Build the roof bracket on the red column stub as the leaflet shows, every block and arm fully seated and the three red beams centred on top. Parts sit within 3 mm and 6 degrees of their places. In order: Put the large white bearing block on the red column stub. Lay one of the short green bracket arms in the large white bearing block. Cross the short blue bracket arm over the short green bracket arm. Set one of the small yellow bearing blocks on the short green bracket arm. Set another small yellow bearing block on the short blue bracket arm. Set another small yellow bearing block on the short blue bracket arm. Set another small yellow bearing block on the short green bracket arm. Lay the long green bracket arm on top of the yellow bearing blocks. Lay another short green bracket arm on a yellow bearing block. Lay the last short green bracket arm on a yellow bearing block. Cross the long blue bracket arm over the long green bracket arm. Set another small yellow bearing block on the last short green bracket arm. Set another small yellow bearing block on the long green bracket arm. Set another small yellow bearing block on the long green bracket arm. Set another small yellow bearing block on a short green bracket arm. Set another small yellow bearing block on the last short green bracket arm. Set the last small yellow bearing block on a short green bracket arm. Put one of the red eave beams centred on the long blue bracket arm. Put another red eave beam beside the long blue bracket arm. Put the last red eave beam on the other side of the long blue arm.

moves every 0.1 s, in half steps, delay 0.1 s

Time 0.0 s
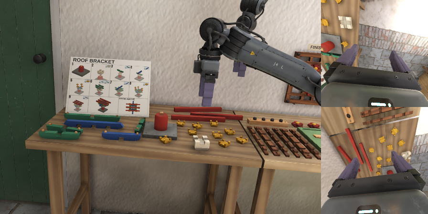C518 R590554562500600500495500400094e637433590 L537559465500600500495500400094e613534425

hold
R500496500 L500496500
R500486500e500486500 L500486500e500486500
R500472500e498470499 L500472500e500470500
R500460500e500460500 L500460500e500460500
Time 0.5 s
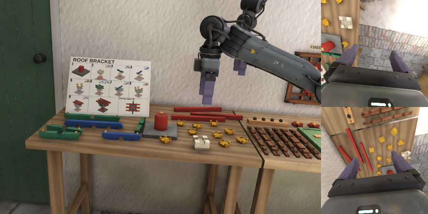C518 R590551562500600500495500400094e637431590 L537556465500600500495500400094e613533425

R500452500e504456500 L500452500e497458501
R500452500e504456500 L500452500e497458501
R500458500e502460501 L500458500e500460500
R500462500e500462500 L500462500e500460500
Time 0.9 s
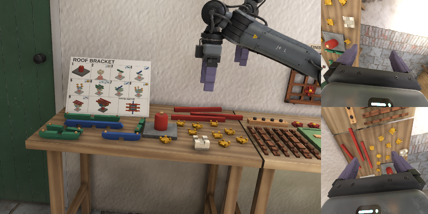C518 R590541562500600500495500400094e637422590 L537546465500600500495500400094e612523425

R500462500e500462500 L500462500e500460500
R500462500e500460500 L500460500e500460500
R500460500e500460500 L500460500e500460500
R500460500e500460500 L500460500e500460500
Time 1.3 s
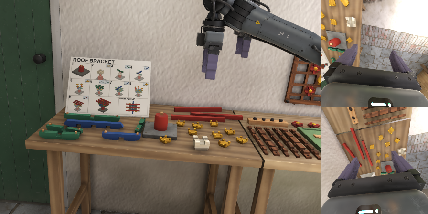C518 R590532562500600500495500400094e637413590 L537537465500600500495500400094e612514425

R500462500e500460500 L500462500e500460500
R500460500e500460500 L500460500e500460500
R500464500e498462499 L500464500e500460500
R500474500e492468499 L498474499e503464499
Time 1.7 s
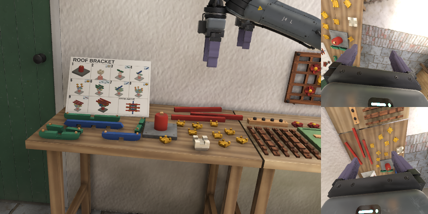C518 R590523562500600500495500400094e638404590 L537528465500600500495500400094e612505425

Re494482500 L500490500e503480499
R500498500
hold
hold
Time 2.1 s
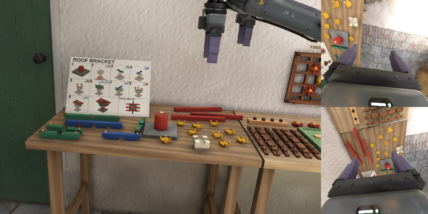C518 R590521562500600500495500400094e636400590 L537526465500600500495500400094e613501425

hold
L504508491
L510520480
L519540465
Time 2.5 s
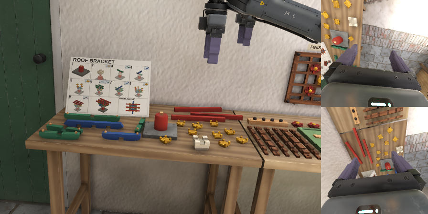C518 R590521562500600500495500400094e636399590 L538527463500600500495500400094e613501424

L525556452
L531568441
L533572436
L537574433
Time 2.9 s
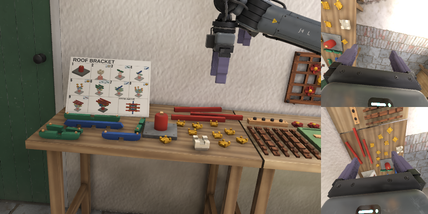C518 R590521562500600500495500400094e636399590 L544540452500600500495500400094e621509418

L541572435
L545568434
L548566433500504500500
L553562431500510500500
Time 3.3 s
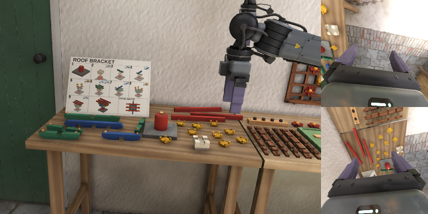C518 R590521562500600500495500400094e637399590 L553556437500600500495500400094e635518409

L557558433500516500500
L561554432500522500500
L563550433500524500500
L565548432498526499500
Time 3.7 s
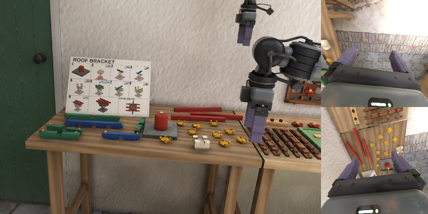C518 R590521562500600500495500400094e637399590 L566569422500600501481501402094e652522403

L565548432498530499500
L565548434500530500500
L565546434500530500500
L561542439500530500500
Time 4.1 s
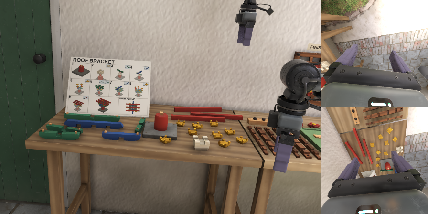C518 R590521562500600500495500400094e637399590 L580580406500600500459500409094e669523401

L552538444500528500500
L543532455500526500500
L534524466500524500500
L522516479498520499500
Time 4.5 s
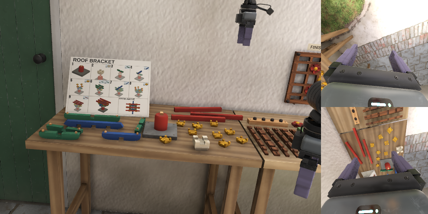C518 R590521562500600500495500400094e637399590 L591588395500600501440501420094e680522402

L514510488498516499500
L506504492500510500500
hold
hold
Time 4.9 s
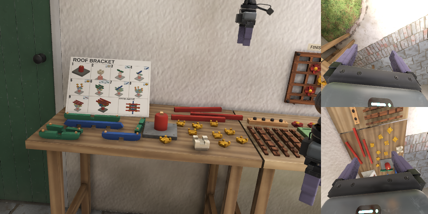C518 R590521562500600500495500400094e636399590 L594590392500600500432500426094e682522401

L499500502
hold
R499500502
R500504504499502502500
R502510512498504504500
R504514517500508504500
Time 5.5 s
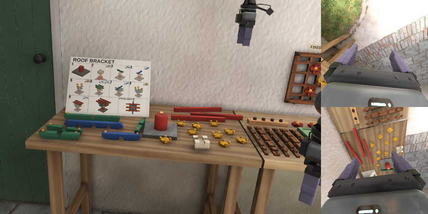C518 R590521562500600500495500400094e637400591 L594590392500600500432500426094e682522401

R504518521500510506500
R506524526499510508500
R509530530498512510500
R513538531498516510500
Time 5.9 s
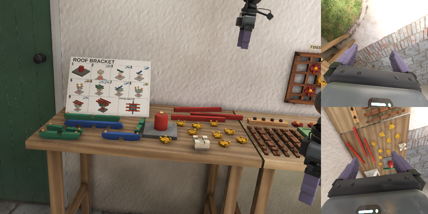C518 R591525567495600499488499401094e641404595 L594590392500600500433500426094e682522401

R517544531500518511500e541550532
R523550529500520511500e543556531
R529558525501520509500e548562531
R535564521501520509500e553570529
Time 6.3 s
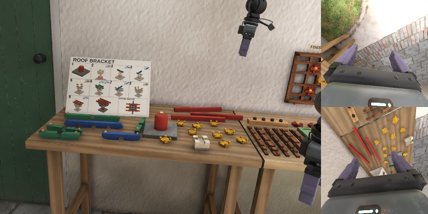C518 R595535574487599500475496403094e651414602 L594590392500600500433500426094e682522401

R541570515499522508500e551574524
R546576504500522506500e553578518
R551582491500522504500e554590512
R557584474501522503500e552594506
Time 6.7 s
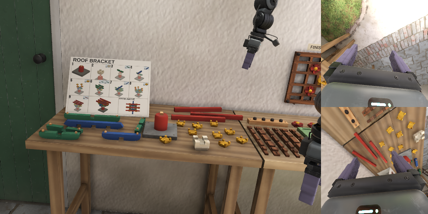C518 R604551577481598502459494409094e662431607 L594590392500600500433500426094e682522401

R561584463500520500500e549596497
R566586447499520497500e546600489
R566582430499518497500e540602478
R562576413499514497500e538602471
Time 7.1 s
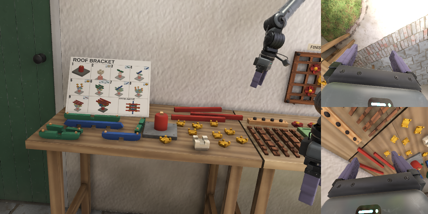C518 R618570569482598505445494417094e673453606 L594590392500600500433500426094e682522401

R566570400499512493500e533602462
R562558389499510493500e528598455
R557548379499508493500e522596448
R558540372498504490500e518594442
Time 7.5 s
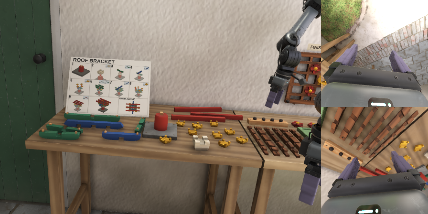C518 R631586546486599505437496422094e681476598 L594590392500600500433500426094e682522401

R551526369498500490500e513586438
R547516368497498492500e508578434
R544504369497498492500e505570432
R542494374497496492500
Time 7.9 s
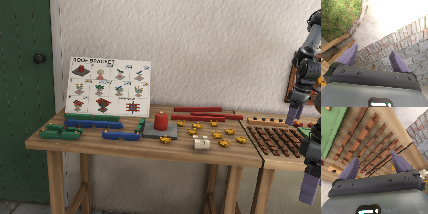C518 R643592517493600504436499423094e684496584 L594590392500600500433500426094e682522401

R536488383498494495500
R533482390498492495500
R528476401497492497500
R526474411497492497500
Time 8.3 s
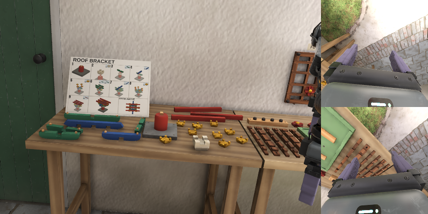C518 R651590490498600502439500421094e683509569 L594590392500600500433500426094e682522401

R521474424499492497500
R520474432499492497500
R515476443498494499500
R512480457498494499500
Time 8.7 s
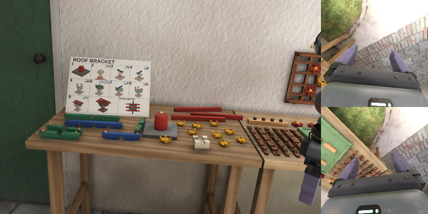C518 R656584472500600501444501417094e682515557 L594590392500600500433500426094e682522401

R509484469
R509490478500498500500
R505494489500498500500
R499498497
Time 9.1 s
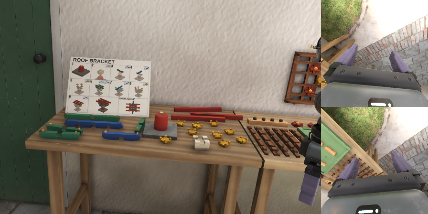C518 R658580465500600500447500415094e681518551 L594590392500600500433500426094e682522401

hold
hold
hold
B503501497
B509503491
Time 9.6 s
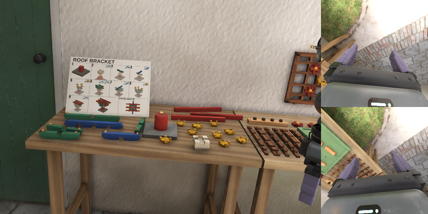C518 R658580464500600500447500415094e681518551 L594590392500600500433500426094e682522401

B516505482
B524507473
B532508465
B539510458
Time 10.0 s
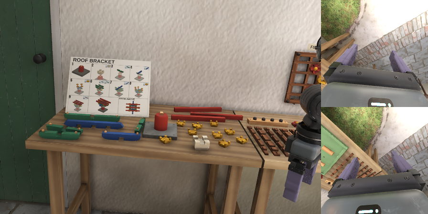C518 R652580464500600500443500418094e679518549 L584590395500600500429500430094e672522399

B545512451
B550513445
B555514440
B560514436
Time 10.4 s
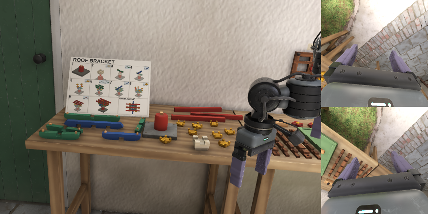C518 R633580464500600500431500427094e672518544 L555590406500600500419500441094e643522397

B563515432
B565515430
B566516428
B567516427
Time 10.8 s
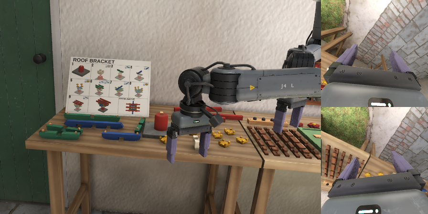C518 R606580469500600500418500443094e661518539 L518590429500600500409500459094e602522402

B566515428
B564515430
B562515433
B559514436
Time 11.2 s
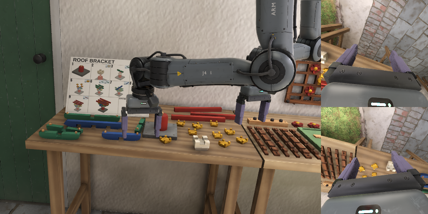C518 R579580481500600500407500463094e649518537 L484590461500600500402500481094e561522416

B555513440
B550513445
B544512452
B538510458
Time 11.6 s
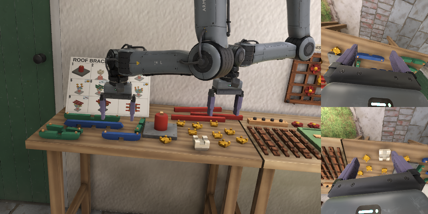C518 R559580495500600500402500481094e638518537 L463590494500600500400500500094e529522435

B532508465
B525507473
B517505482
B509503490
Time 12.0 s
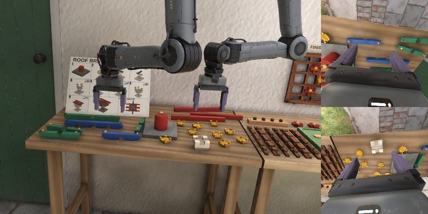C518 R549580505500600500400500492094e632518538 L453589515500600500401500511094e512522449

hold
hold
hold
hold
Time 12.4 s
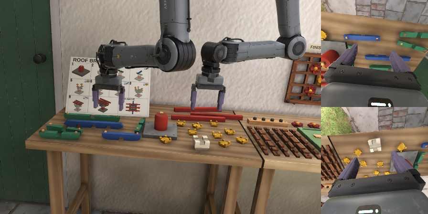C518 R548580507500600500400500494094e631518538 L452590518500600500401500513094e510522451

hold
hold
R500512500500500500484 L498500504500500500460
R499526502 L496502505500500500460
R498546504 L495502507500500500460
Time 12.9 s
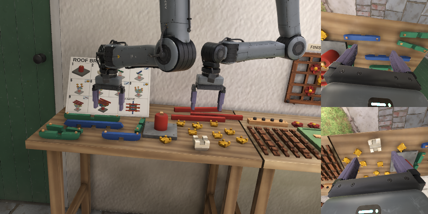C518 R548581507500600500400500494094e631518539 L451590518500600500401500513094e509522451

R499566502 L496502505500500500460
R498574504 L499500502500500500460
R499572502 L500500500500500500472
R499558502
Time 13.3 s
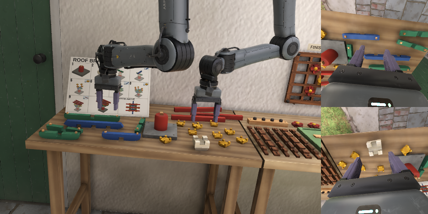C518 R547594508500600500400500494078e627519544 L451590519500600500401500513048e508522452

R499544502
R500530500
R500518500
R500508500
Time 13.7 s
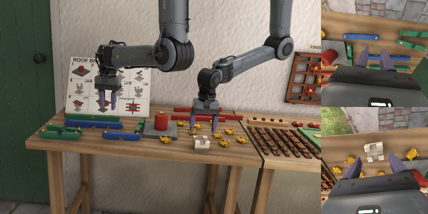C518 R547605508500600500400500494078e623519546 L451590519500600500401500513035e508522452

hold
hold
hold
R500510500
R498522499
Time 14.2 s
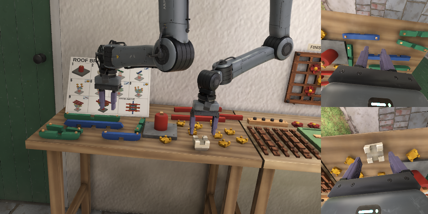C518 R547606508500600500400500494078e622519546 L451590519500600500401500513035e508522452

R498532499e480504507
R498538499
R498538499
R501536498500500500460
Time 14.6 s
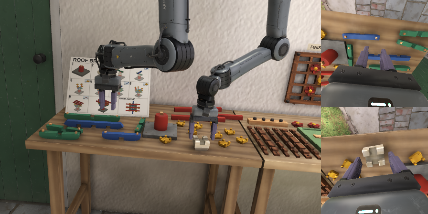C518 R547613508500600500400500494078e619520547 L451590519500600500401500513035e508522452

R503528499500500500460
R500516500500500500460
R500506500500500500460
R500502500500500500460
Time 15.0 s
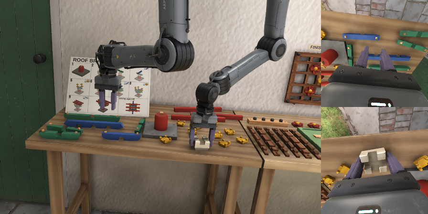C518 R547619508500600500400500494062e616521547 L451590519500600500401500513035e508522452

R500502500500500500490
R500502500500500500490
R500502500500500500490
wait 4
R500490500
R497476503
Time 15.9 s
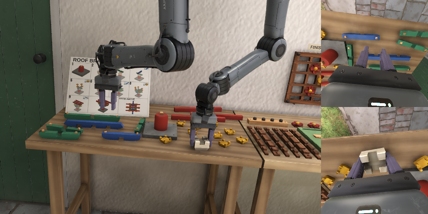C518 R547619508500600500400500494061e616521546 L451590519500600500401500513035e508522452

R486460513500502500500
R469448526
R450444542500504500500
R435444551500506500500
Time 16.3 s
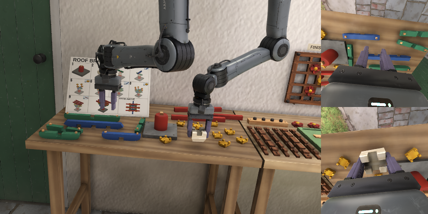C518 R542609512500600500400500495061e618520546 L451590519500600500401500513035e509522452

R431448556500506500500e472508469
R430450557500504500500
R430452559500504500500
R431454556500506500500
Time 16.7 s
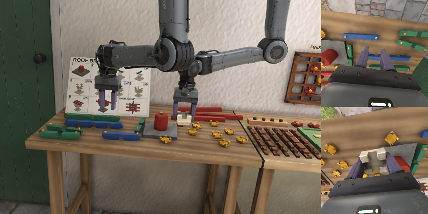C518 R527597525500600499400500499061e613522538 L451590519500600500401500513035e508522452

R431456556
R436460555503504499500
R443474548
R453488539500504500500
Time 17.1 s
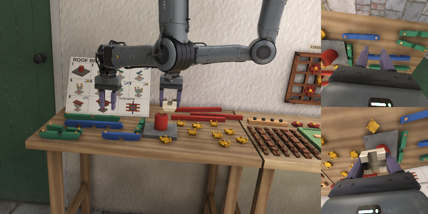C518 R512588537501600500400501503061e601523532 L451590519500600500401500513035e508522452

R469508526
R483524515
R493526506
R497518501
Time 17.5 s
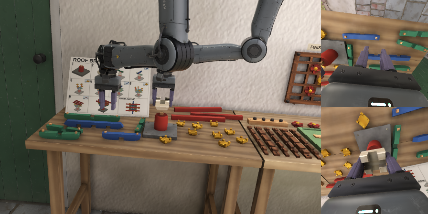C518 R506591542501600500400501504061e593523535 L451590519500600500401500513035e508522452

R500508500
R500502500500502500500
R500500500
hold
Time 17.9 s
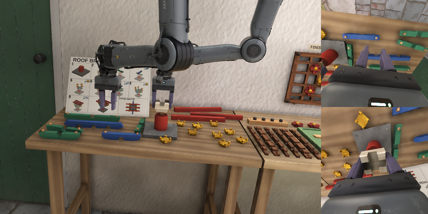C518 R506593542501600500400501505061e592522536 L451590519500600500401500513035e508522452

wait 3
R500502500
R503504499502500501500
R503506499
R503508499
